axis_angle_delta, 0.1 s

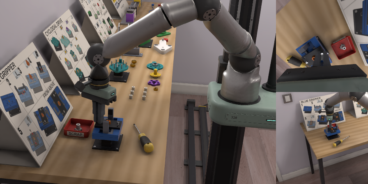R 336 -500 87, 0 0 -100, -47 -88 -1, 8. Camera 1626 -270 765, -91 -7 -40, -10 99 4

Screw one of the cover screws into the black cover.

position: 0.0 0.0 0.0; rotation: -0.09 0.21 -0.97 2.2; gripper: 0.0
